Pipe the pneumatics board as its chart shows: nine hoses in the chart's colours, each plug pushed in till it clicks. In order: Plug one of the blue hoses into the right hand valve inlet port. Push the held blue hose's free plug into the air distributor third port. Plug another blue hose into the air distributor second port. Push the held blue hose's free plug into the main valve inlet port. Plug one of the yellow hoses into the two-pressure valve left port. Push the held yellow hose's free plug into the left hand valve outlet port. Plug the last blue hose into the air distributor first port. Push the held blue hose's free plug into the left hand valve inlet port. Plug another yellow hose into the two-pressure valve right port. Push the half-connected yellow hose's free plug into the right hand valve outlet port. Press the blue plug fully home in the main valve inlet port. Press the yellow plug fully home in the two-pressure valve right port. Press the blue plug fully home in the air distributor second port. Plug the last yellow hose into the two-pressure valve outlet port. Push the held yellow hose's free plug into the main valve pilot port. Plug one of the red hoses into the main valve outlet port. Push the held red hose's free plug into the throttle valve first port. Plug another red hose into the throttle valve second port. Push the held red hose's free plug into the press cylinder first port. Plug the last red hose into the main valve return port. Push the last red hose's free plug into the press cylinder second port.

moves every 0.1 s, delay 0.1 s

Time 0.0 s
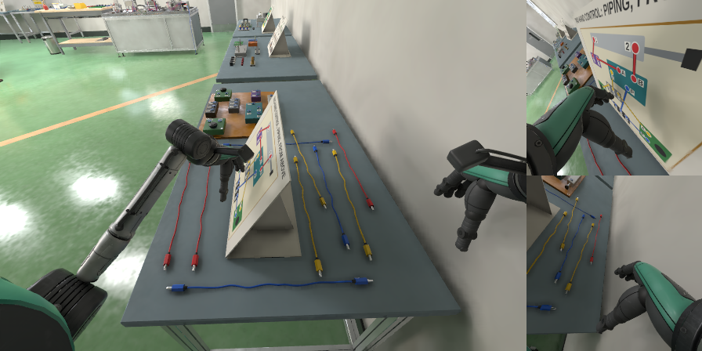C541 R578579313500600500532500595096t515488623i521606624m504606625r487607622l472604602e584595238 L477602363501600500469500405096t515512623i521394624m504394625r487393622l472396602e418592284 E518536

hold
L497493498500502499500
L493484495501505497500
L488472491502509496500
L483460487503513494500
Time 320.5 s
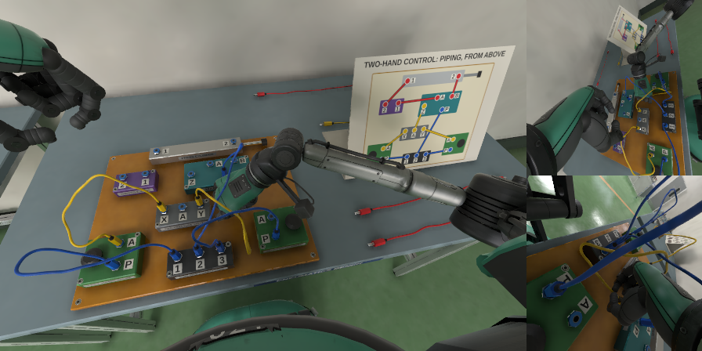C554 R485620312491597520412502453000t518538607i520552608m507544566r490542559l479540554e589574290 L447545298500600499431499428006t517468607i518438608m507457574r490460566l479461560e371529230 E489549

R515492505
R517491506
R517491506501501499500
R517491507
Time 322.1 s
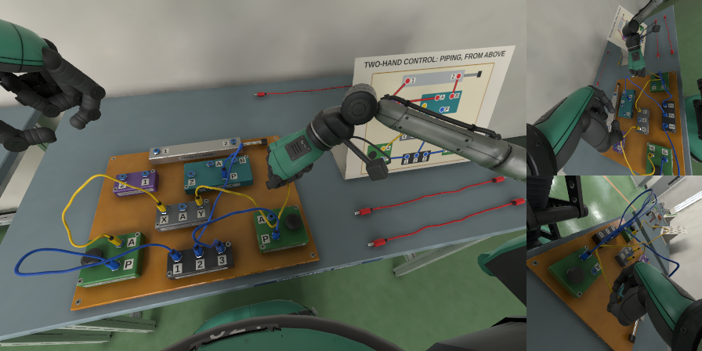C554 R512603321496598521408505460000t518538607i520552608m507544566r490542559l479540554e608558283 L447545298500600499431499428006t517468607i518438608m507457574r490460566l479461560e371529230 E489549

R513479500497508500500
R514479500497508500500
R514479501497508501500
R512480501496508501500
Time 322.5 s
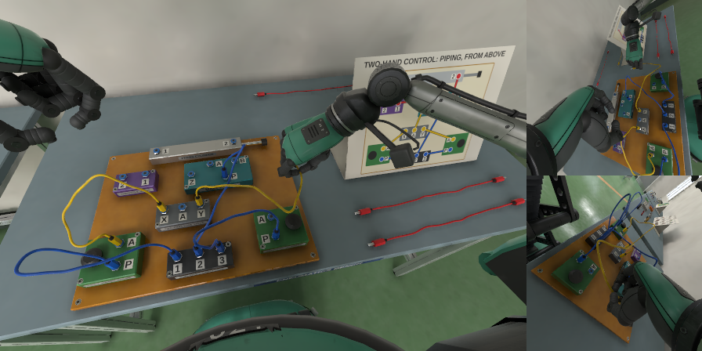C554 R519594321498599517404503472000t518538607i520552608m507544566r490542559l479540554e613552280 L447545298500600499431499428006t517468607i518438608m507457574r490460566l479461560e371529230 E489549

R511481500496509500500
R510481499497509500500
R510481498496510500500
R509481498496510500500
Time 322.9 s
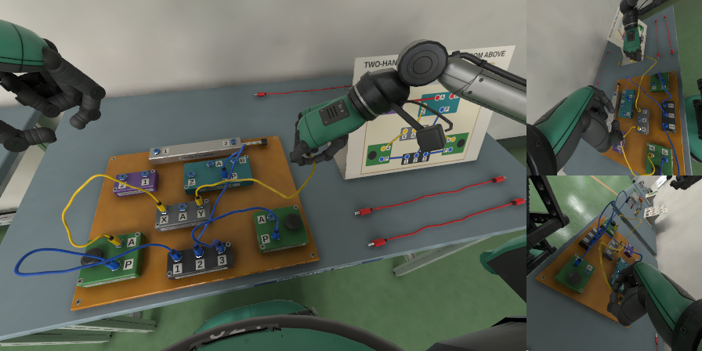C554 R524585321500599512401501485000t518538607i520552608m507544566r490542559l479540554e617545276 L447545298500600499431499428006t517468607i518438608m507457574r490460566l479461560e371529230 E489549

R509482498496510500500
R509482498496510500500
R509482498497510501500
R509482498497510501500
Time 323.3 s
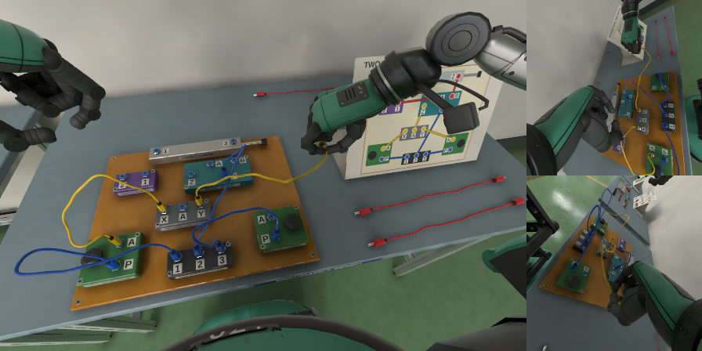C554 R528577320501600506400501500000t518538607i520552608m507544566r490542559l479540554e619540272 L447545298500600499431499428006t517468607i518438608m507457574r490460566l479461560e371529230 E489549

R509482498496510500500
R508484498496508500500
R506488499497506500500
R503494500
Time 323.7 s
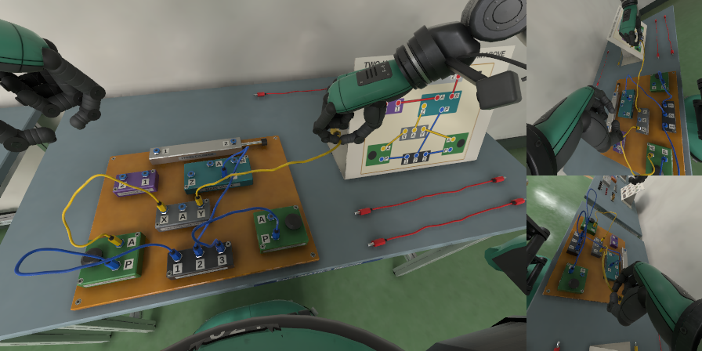C554 R532570319501600501401501515000t518538607i520552608m507544566r490542559l479540554e622534268 L447545298500600499431499428006t517468607i518438608m507457574r490460566l479461560e371529230 E489549

R501498500500501500500
hold
hold
L507501501500496500500
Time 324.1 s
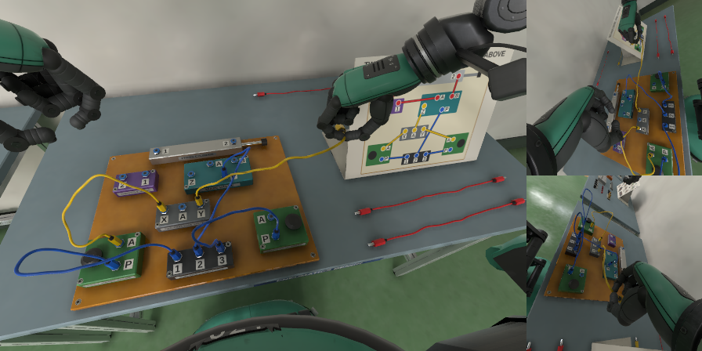C554 R532568319501600500402501518000t518538607i520552608m507544566r490542559l479540554e622533267 L447545298500600499431499428006t517468607i518438608m507457574r490460566l479461560e371529230 E489549

L516502503500492499500
L525503505500488498500e503498522
L532505507499484497500
L535506508499482496500
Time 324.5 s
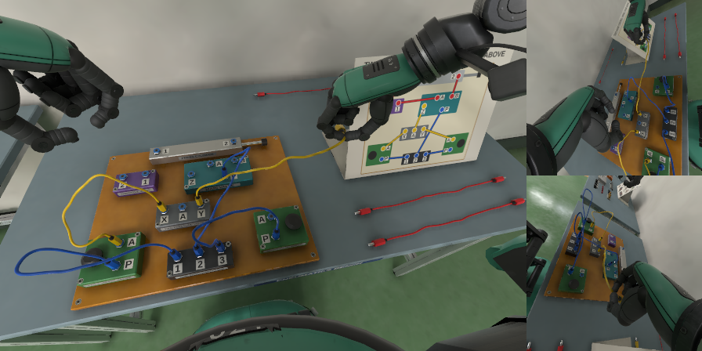C554 R532568319501600500402501518000t518538607i520552608m507544566r490542559l479540554e622533267 L453546299501600499439500421006t517468607i518438608m507457574r490460566l479461560e372529237 E489549

L535506507500482496500
L535505507500482497500
L536505507500483497500
L536505507500482497500
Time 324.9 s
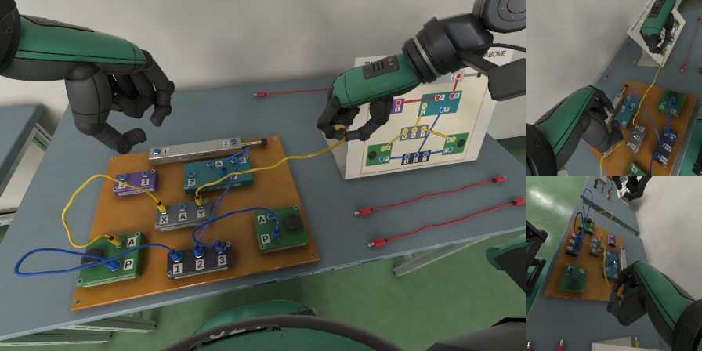C554 R532568319501600500402501518000t518538607i520552608m507544566r490542559l479540554e622533267 L469548303507600499462501407006t517468607i518438608m507457574r490460566l479461560e379528255 E489549

L535505507499482496500e531489541
L535505507499482496500
L535505506500482497500
L535505506500482497500
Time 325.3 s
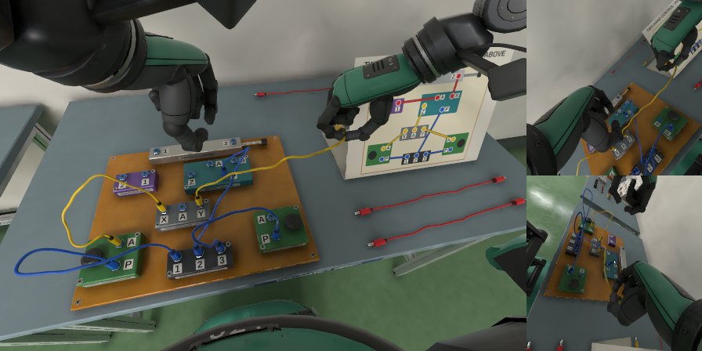C554 R532568319501600500402501518000t518538607i520552608m507544566r490542559l479540554e622533267 L484551306512599500488501401006t517468607i518438608m507457574r490460566l479461560e392524273 E489549

L535506506500483497500
L531507506500486497500
L527509505500490498500
L521511504500494499500
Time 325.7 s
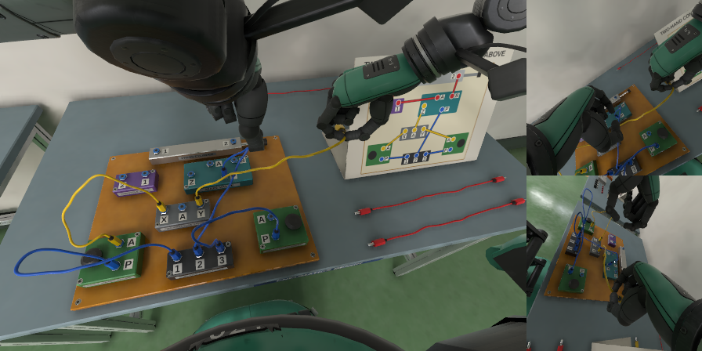C554 R532568319501600500402501518000t518538607i520552608m507544566r490542559l479540554e622533267 L499554308515599503513501401006t517468607i518438608m507457574r490460566l479461560e410521286 E489549

L517513503500498499500
L515514503
L514514502e512503505
L511511502e510500503
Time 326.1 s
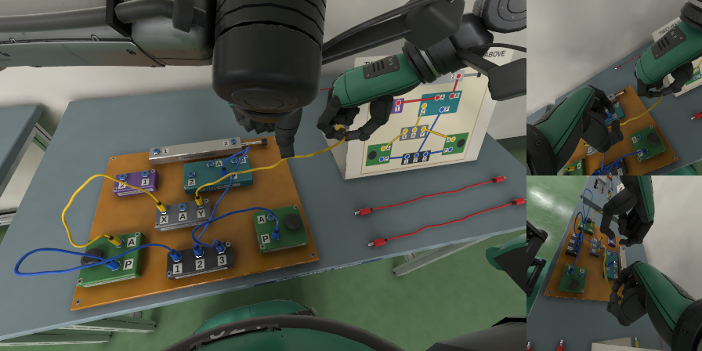C554 R532568319501600500402501518000t518538607i520552608m507544566r490542559l479540554e622533267 L508559310516599504518501402006t517468607i518438608m507457574r490460566l479461560e419523291 E489549

L508508501
L504504500
hold
hold
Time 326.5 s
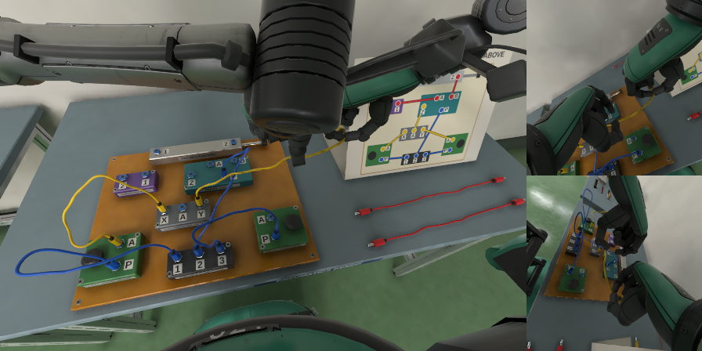C554 R532569319501600500402501518000t518538607i520552608m507544566r490542559l479540554e622533267 L511564311516599504518500402006t517468607i518438608m507457574r490460566l479461560e422524292 E489549

L500502500
L500505500
L501509500
L501512500
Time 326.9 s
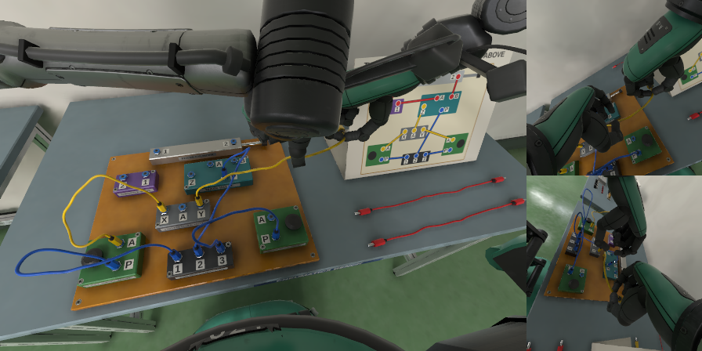C554 R532569319501600500402501518000t518538607i520552608m507544566r490542559l479540554e622533267 L511565311517599504518501402006t517468607i518438608m507457574r490460566l479461560e423524292 E489549

L500513500500500499500
L500512500
L500510500
L500507500
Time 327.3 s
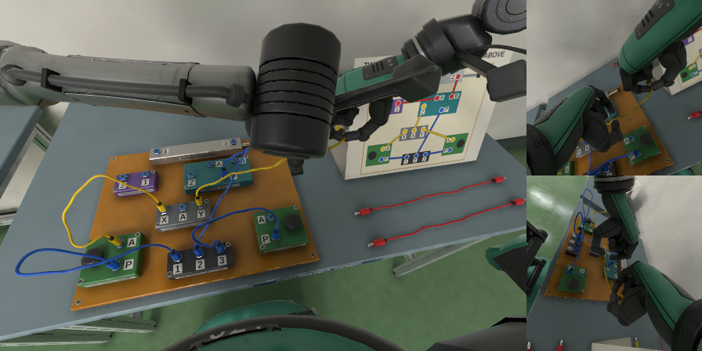C554 R532568319501600500402501518000t518538607i520552608m507544566r490542559l479540554e622533267 L512570311517598504518500402006t517468607i518438608m507457574r490460566l479461560e422527292 E489549

hold
L500501500
hold
hold
L499499499t500497500i500503500
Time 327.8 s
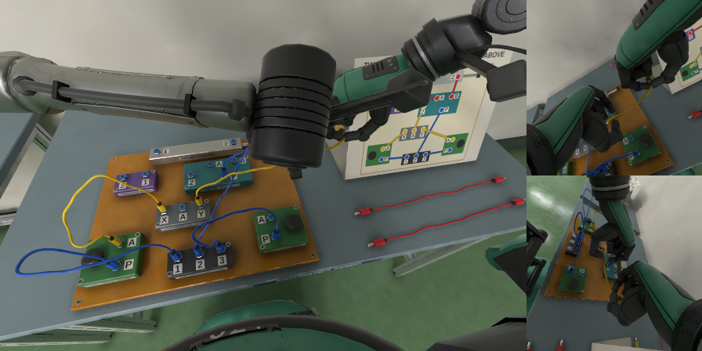C554 R532568319501600500402501518000t518538607i520552608m507544566r490542559l479540554e622533267 L512572311518598504518500402006t517468607i518438608m507457574r490460566l479461560e422528292 E489549

L498498499t500495500i500505500
Li500505500
Li501505500
Li501505500
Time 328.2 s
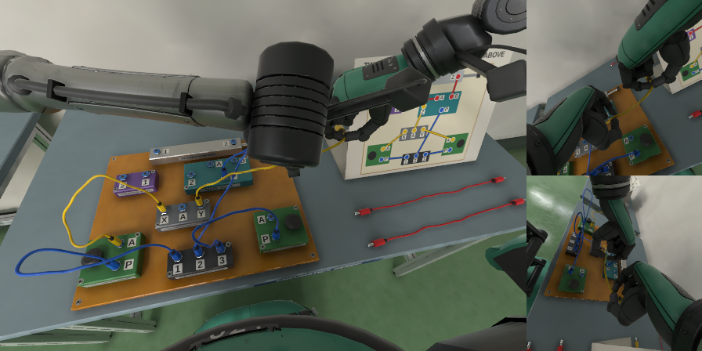C554 R532568319501600500402501518000t518538607i520552608m507544566r490542559l479540554e622533267 L511571311518598504518500402000t517464607i518442608m507457574r490460566l479461560e422528292 E489549

Lt500499500i501505500
Lt500498500i500505499
Lt500497500i500505499
Lt500496499i501505498
Lt500495499i501506498
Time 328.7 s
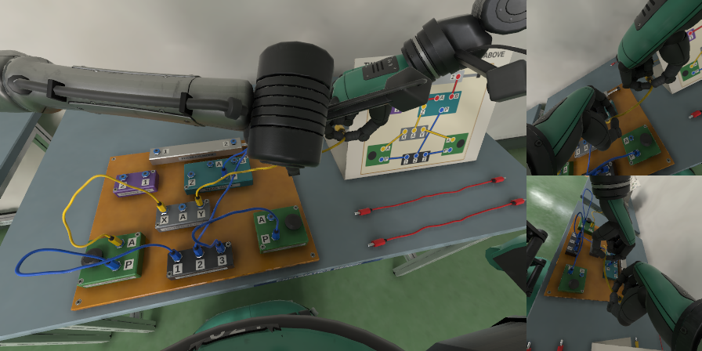C554 R532568319501600500402501518000t518538607i520552608m507544566r490542559l479540554e622533267 L511571311518598504518500402000t517463607i519447609m507457574r490460566l479461560e422528292 E489549

Lt500498498i500503498
Lt501495497i501506496m500500498r500500498l500500499
Lt501492495i502508494m500500497r500500497l501500497
Lm500500497
Lm500500497r500500497l501499497
Lm500500497r500500497l501499497
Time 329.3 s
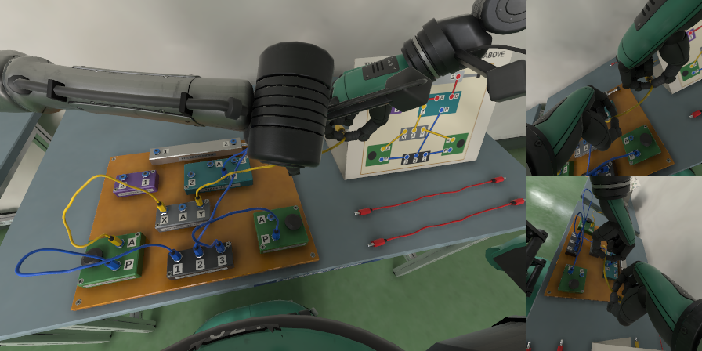C554 R532568319501600500402501518000t518538607i520552608m507544566r490542559l479540554e622533267 L511571311518598504518500402000t518462606i520448608m507457571r490460563l479461557e422528292 E489549

Li500507496m500500497
Lm500500497r500500497l500500498
R499502500 Lm500500497l500500498
R499506500 Lm500500497r500499497l500500498
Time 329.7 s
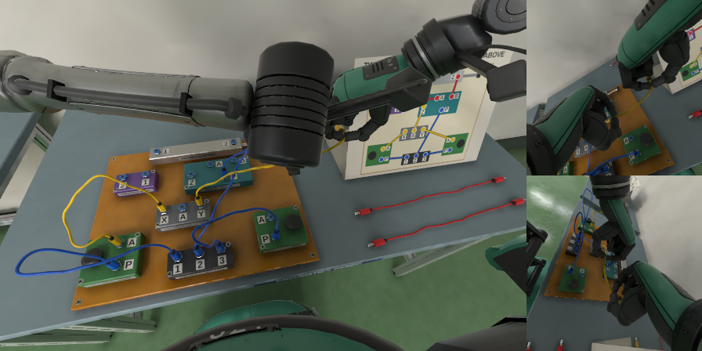C554 R532568319501600500402501518000t518538607i520552608m507544566r490542559l479540554e622533267 L511571311518598504518500402000t518462606i519448608m507457568r490460560l479460554e422528292 E489549

R498510499 Lm500500497l500499498
R498513499 Lm500499498r500499498
R498515500 Lm500499498r500499498
R498515500 Lm500499499l500499499
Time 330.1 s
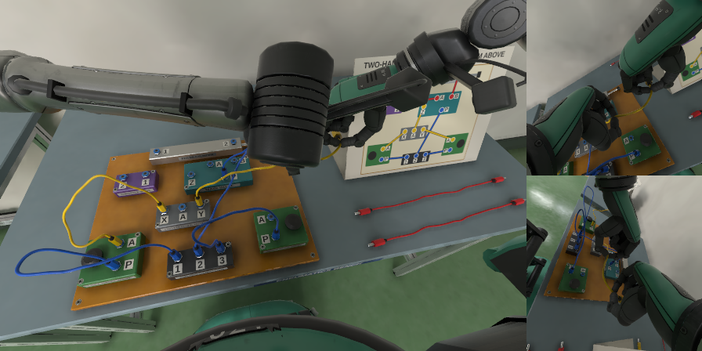C554 R532573319501600500402501518000t518538607i520552608m507544566r490542559l479540554e622533267 L511572311518598504518500402000t518462606i519448608m507456564r490459557l479459552e422528292 E489549

R498515499 Lm500499499r499499499
R497514499 Lr499498499
R497515499
R498514500 Lr500499500
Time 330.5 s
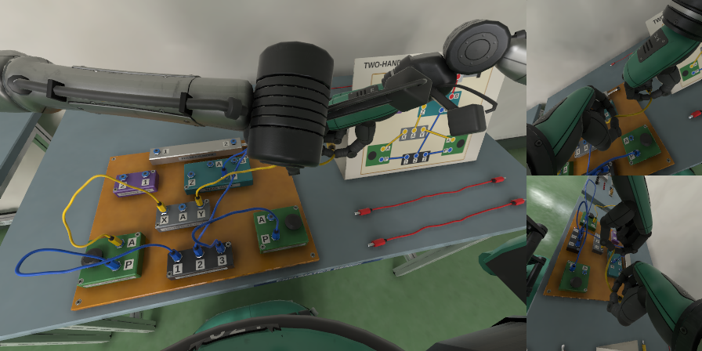C554 R531579319501600500402501518000t518538607i520552608m507544566r490542559l479540554e622534267 L511571311518598504518500402000t518462606i519448608m507455563r490458556l478458551e422528292 E489549

R499511500
R499507500
R499504499
hold
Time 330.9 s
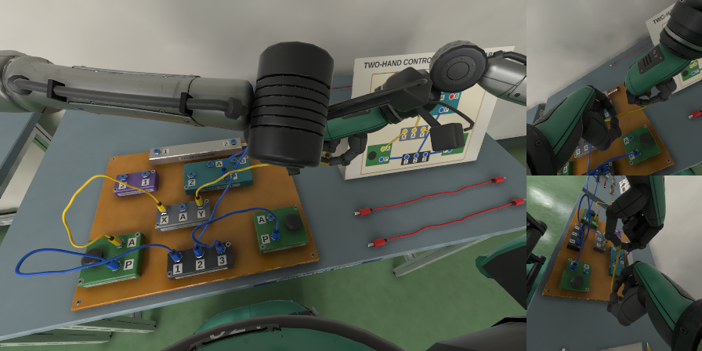C554 R530584319501600500402501518000t518538607i520552608m507544566r490542559l479540554e622536268 L511572311518598504518500402000t518462606i519448608m507455563r490457556l478458551e422528292 E489549

hold
hold
Rt500502499i500499499m500500501r500500501
Rt499494501i498508501m499500504r500499503l500500502
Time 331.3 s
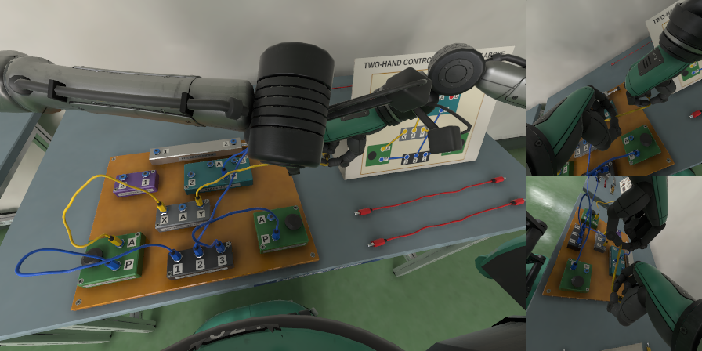C554 R530585319501600500402501518000t518538607i520552608m507544566r490542559l479540554e622536268 L511572311517598504518500402000t518461606i519448608m507455563r490457556l478458551e422528292 E489549

Rt499486500i497518501m499500506r500499505l500499504
Rt499482500i497520500m500500507r500500504l500500503
Rt500489499m500499504r500500502l500500502
Rt500493500m500500502r500500502l500500502
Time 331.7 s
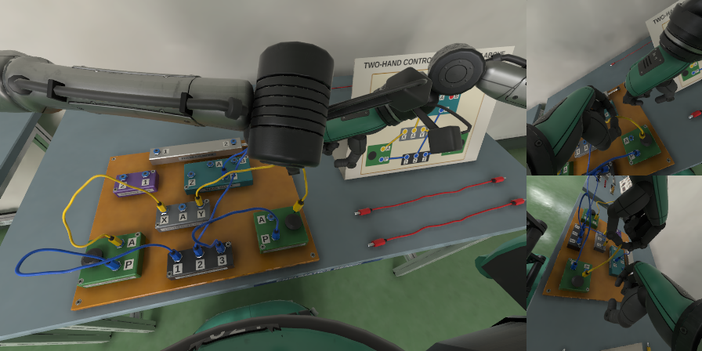C554 R530585319501600500402501518019t516524607i517571608m506544573r490541564l478540558e622536268 L511572311517598504518500402000t518461606i519449608m507455563r490457556l478458551e422528292 E489549

Rt500497500
hold
Rr500499501l501499501
hold
